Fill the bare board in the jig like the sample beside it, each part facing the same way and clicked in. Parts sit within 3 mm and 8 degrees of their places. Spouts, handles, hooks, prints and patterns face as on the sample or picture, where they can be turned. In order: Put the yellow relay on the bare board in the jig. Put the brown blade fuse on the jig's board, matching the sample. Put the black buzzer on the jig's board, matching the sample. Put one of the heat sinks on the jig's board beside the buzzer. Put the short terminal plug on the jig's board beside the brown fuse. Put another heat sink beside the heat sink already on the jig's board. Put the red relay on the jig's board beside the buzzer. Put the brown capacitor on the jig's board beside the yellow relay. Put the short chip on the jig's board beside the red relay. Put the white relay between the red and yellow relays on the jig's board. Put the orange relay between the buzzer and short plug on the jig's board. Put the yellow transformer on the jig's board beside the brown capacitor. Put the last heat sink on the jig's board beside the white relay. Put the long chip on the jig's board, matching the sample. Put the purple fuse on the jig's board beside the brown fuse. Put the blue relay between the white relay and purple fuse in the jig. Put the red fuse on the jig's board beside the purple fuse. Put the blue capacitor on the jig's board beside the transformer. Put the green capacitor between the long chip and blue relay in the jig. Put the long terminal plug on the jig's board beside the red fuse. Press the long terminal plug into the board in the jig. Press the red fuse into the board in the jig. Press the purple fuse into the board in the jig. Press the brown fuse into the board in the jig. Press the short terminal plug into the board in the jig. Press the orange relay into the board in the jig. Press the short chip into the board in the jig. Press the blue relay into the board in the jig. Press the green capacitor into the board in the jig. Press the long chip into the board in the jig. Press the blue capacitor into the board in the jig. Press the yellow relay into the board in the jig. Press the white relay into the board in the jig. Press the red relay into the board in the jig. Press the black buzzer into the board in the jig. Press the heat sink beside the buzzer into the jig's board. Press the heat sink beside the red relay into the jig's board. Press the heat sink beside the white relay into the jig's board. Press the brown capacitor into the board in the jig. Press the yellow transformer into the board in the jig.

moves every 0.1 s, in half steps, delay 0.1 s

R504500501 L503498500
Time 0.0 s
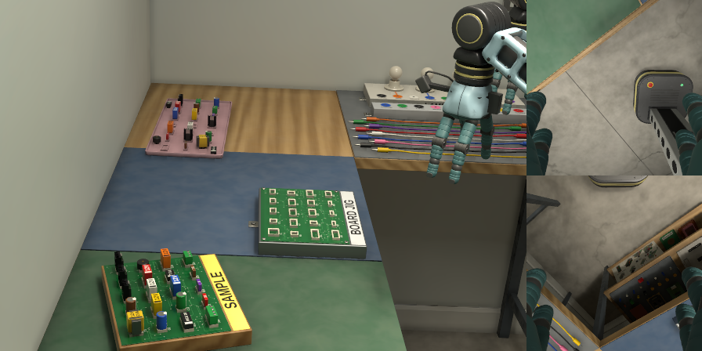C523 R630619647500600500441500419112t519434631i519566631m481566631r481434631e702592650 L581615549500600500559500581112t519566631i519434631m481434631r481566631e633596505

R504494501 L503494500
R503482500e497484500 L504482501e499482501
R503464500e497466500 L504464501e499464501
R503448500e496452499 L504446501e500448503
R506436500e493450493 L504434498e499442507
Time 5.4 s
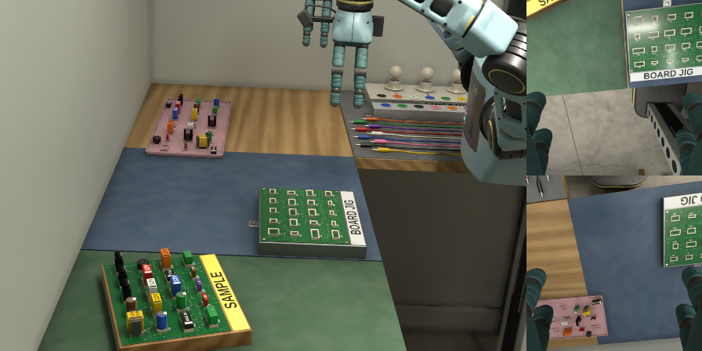C523 R529598682500600500489500401112t519434631i519566631m481566631r481434631e589571720 L536594573500600500511500599112t519566631i519434631m481434631r481566631e602575561

B508495506
B509495506
B509495506
B509495507
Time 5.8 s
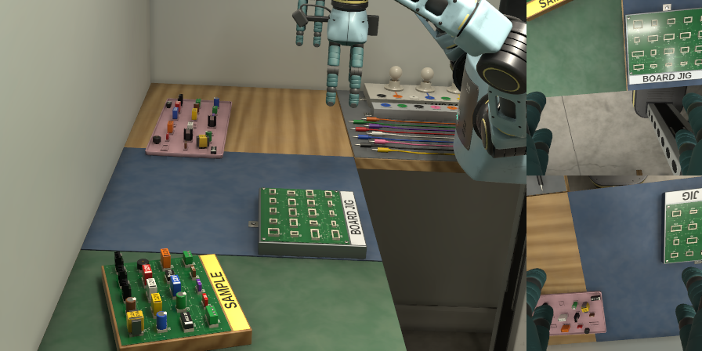C523 R526598683500600500491500400112t519434631i519566631m481566631r481434631e586571722 L534594574500600500509500600112t519566631i519434631m481434631r481566631e600575563

B509495507
B510495507
B510495506
B509495506
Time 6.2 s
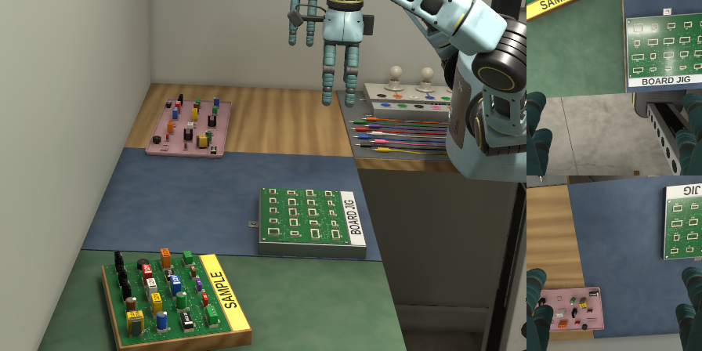C523 R522598683500600500493500400112t519434631i519566631m481566631r481434631e581571723 L532594574500600500507500600112t519566631i519434631m481434631r481566631e599575564

B509495506
B509495507
B508495506
B508496506
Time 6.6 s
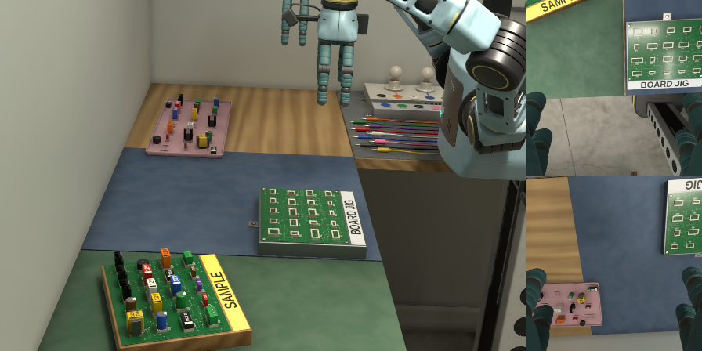C523 R517598683500600500495500400112t519434631i519566631m481566631r481434631e575571725 L530594574500600500505500600112t519566631i519434631m481434631r481566631e596575566

B508496505
B507496505
B506496505
B506497505
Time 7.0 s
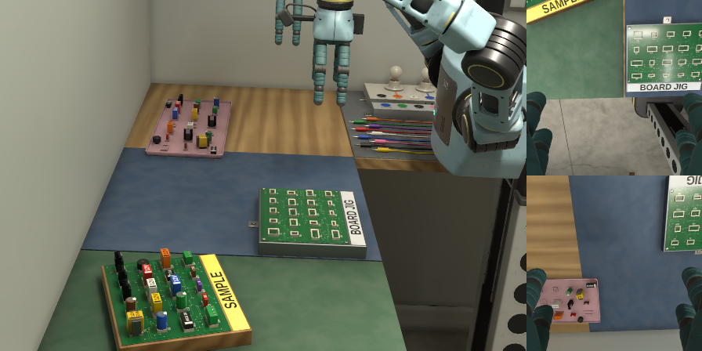C523 R513598683500600500497500400112t519434631i519566631m481566631r481434631e571571725 L528594575500600500503500600112t519566631i519434631m481434631r481566631e595575568

B506497504
B505497503
B504498502
B503499502
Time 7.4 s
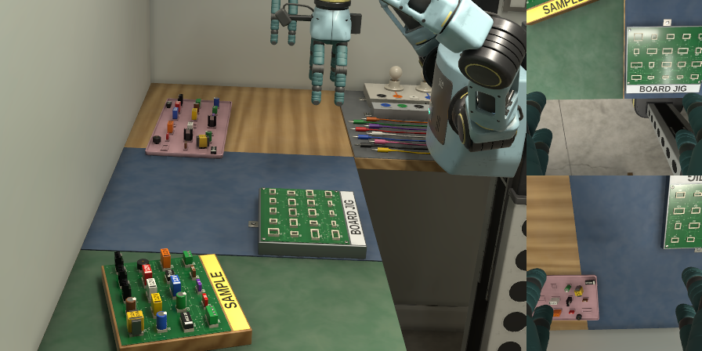C523 R511598683500600500498500400112t519434631i519566631m481566631r481434631e568571726 L527594575500600500502500600112t519566631i519434631m481434631r481566631e594575568

B502499502
hold
hold
hold
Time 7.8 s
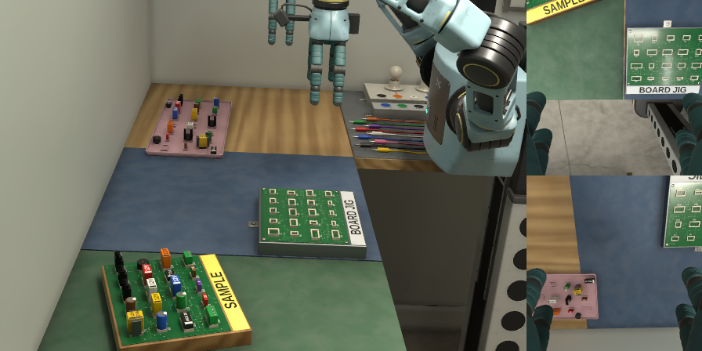C523 R510598683500600500498500400112t519434631i519566631m481566631r481434631e568571726 L526594575500600500502500600112t519566631i519434631m481434631r481566631e594575569

hold
hold
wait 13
B500501502
B499504514
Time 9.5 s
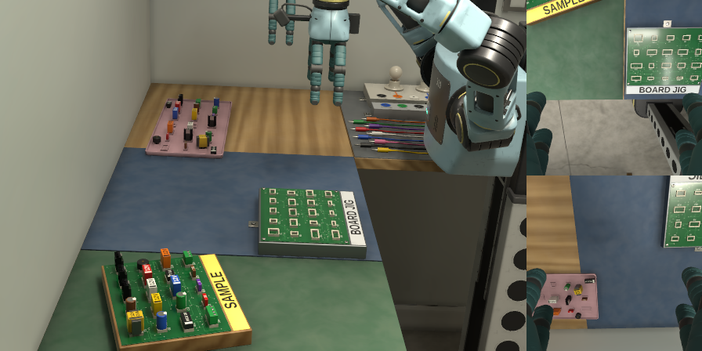C523 R510598683500600500498500400112t519434631i519566631m481566631r481434631e567571726 L526594575500600500502500600112t519566631i519434631m481434631r481566631e594575568

B499509532
B498513547
B497516555
B497516554
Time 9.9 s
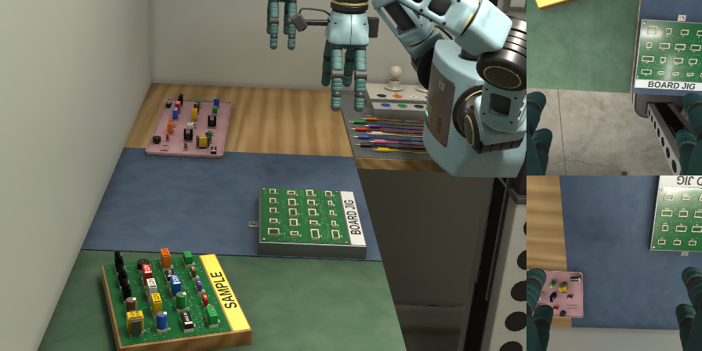C523 R511598667500600500509500400112t519434631i519566631m481566631r481434631e562571713 L538594561500600500491500600112t519566631i519434631m481434631r481566631e609575560

B498513544
B499508527
B500503513
B501503515
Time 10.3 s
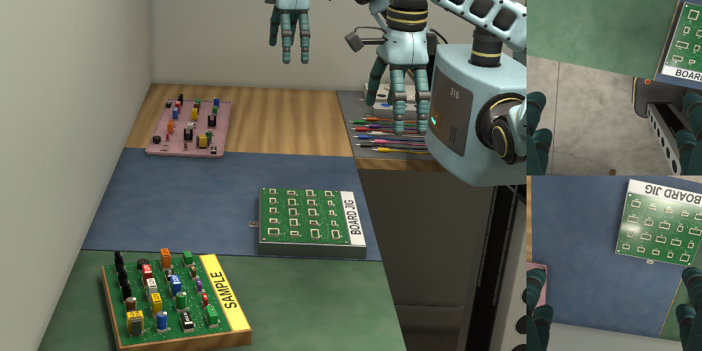C523 R514597647500600501520501402112t519434631i519566631m481566631r481434631e559571702 L553594545500600501480499598112t519566631i519434631m481434631r481566631e620574554

B502506531
B503510548
B504512558
B504513559
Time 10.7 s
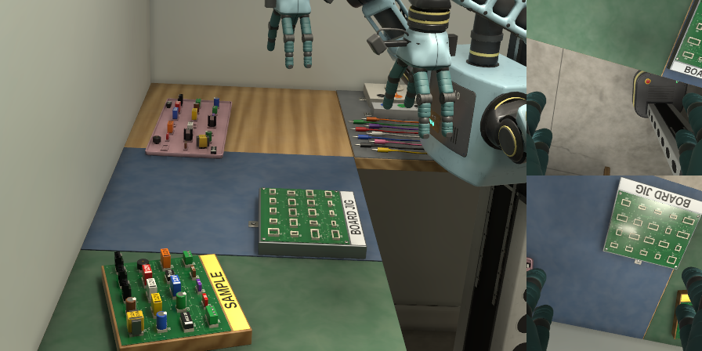C523 R515598633500600500531500405112t519434631i519566631m481566631r481434631e555571689 L565593535500600500469500595112t519566631i519434631m481434631r481566631e634575550

B503511552
B502508539
B501504521
hold
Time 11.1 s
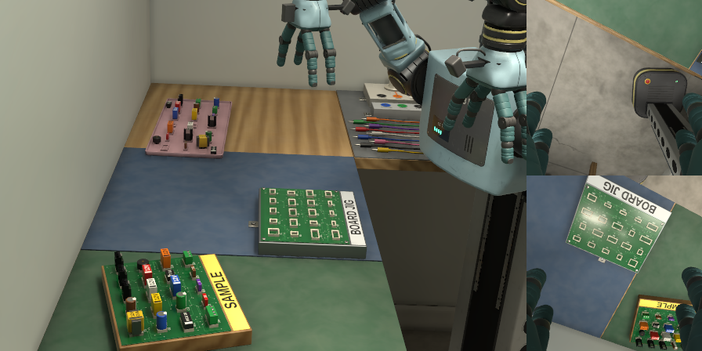C523 R521598611500600500544500410112t519434631i519566631m481566631r481434631e552571676 L585594522500600501456499590112t519566631i519434631m481434631r481566631e648575547

hold
hold
hold
hold
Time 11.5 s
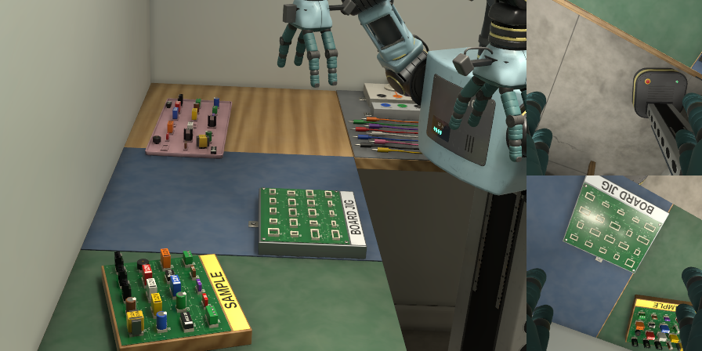C523 R521598612500600500544500410112t519434631i519566631m481566631r481434631e552571676 L585593523500600500456500590112t519566631i519434631m481434631r481566631e648575548

hold
hold
hold
hold
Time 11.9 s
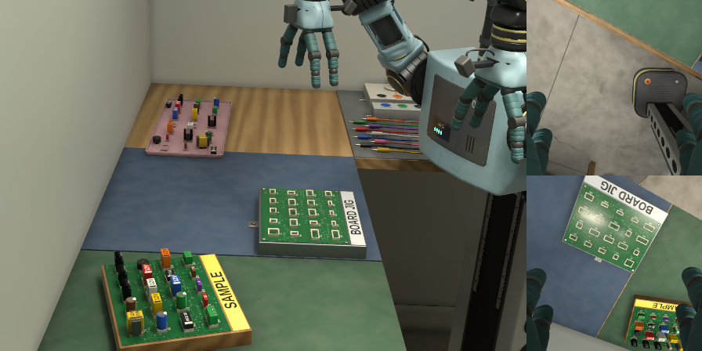C523 R521598611500600500544500410112t519434631i519566631m481566631r481434631e552571676 L585594522500600500456500590112t519566631i519434631m481434631r481566631e648575547

hold
hold
R500500503
R494504500497504503500
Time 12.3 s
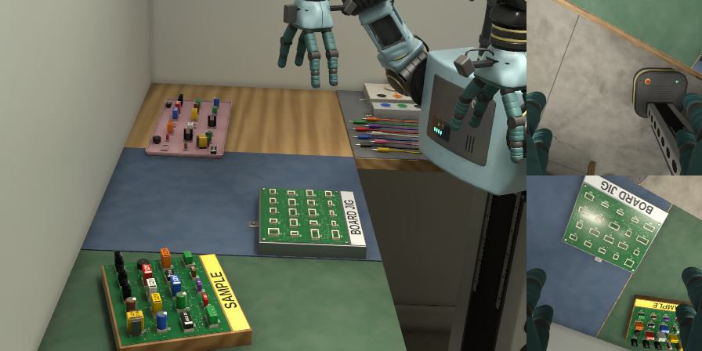C523 R521598611500600500544500410112t519434631i519566631m481566631r481434631e552571676 L585594522500600500456500590112t519566631i519434631m481434631r481566631e648575547

R486510495495512506500
R474518487491520513500
R461526477485528519500e486506509
R451532468478536524500e482508513
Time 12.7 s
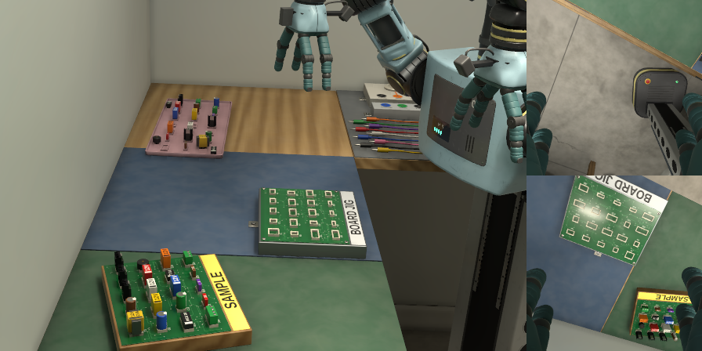C523 R517601608494600496535498406112t519434631i519566631m481566631r481434631e551571676 L585594522500600500456500590112t519566631i519434631m481434631r481566631e648575547

R442538460471542525500e478508518
R436538452463544528500e477508522
R433536443452546529500e473510527
R435532432440546529500e471512531
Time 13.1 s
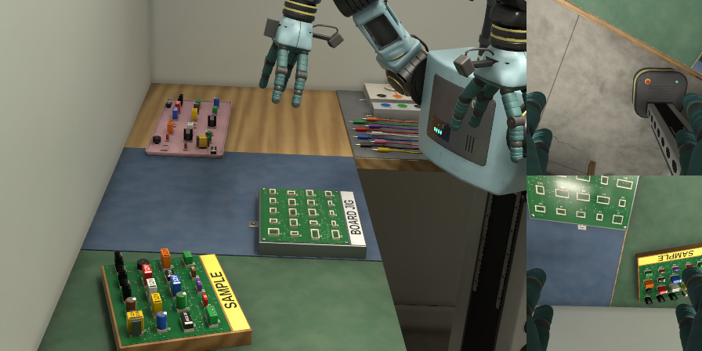C523 R505607600475595481511483402112t519434631i519566631m481566631r481434631e547573680 L585594522500600500456500590112t519566631i519434631m481434631r481566631e648575547

R445522422427540526500e469514534
R458506412417532522500e469514537
R474486408407518518500e469516539
R489458408402500518500e468516541
